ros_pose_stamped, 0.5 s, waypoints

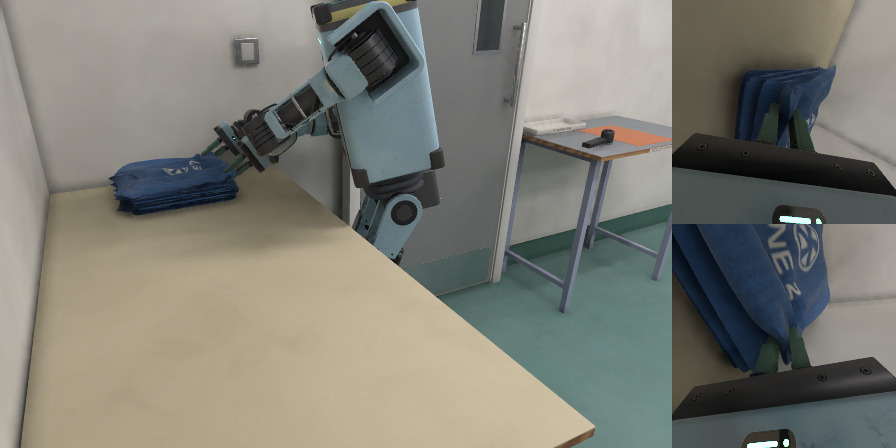R 505 -277 88, 79 33 -52, 48 20 85, 16. L 408 -104 80, 79 29 -54, 50 20 84, 16. Base. Camera 180 1406 572, -6 -91 -41, -100 7 0
right_pose: {position: {x: 0.5051, y: -0.2775, z: 0.0880}, orientation: {x: 0.485, y: 0.725, z: 0.408, w: 0.270}}
right_gripper: {position: 0.0158}
left_pose: {position: {x: 0.4083, y: -0.1041, z: 0.0803}, orientation: {x: 0.496, y: 0.724, z: 0.391, w: 0.278}}
left_gripper: {position: 0.0159}
base: {forward: 0.0000, left: 0.0000, turn_left: 0.000}

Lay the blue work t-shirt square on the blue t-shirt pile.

right_pose: {position: {x: 0.5038, y: -0.2780, z: 0.0860}, orientation: {x: 0.485, y: 0.725, z: 0.408, w: 0.270}}
right_gripper: {position: 0.0000}
left_pose: {position: {x: 0.4082, y: -0.1043, z: 0.0801}, orientation: {x: 0.496, y: 0.724, z: 0.390, w: 0.278}}
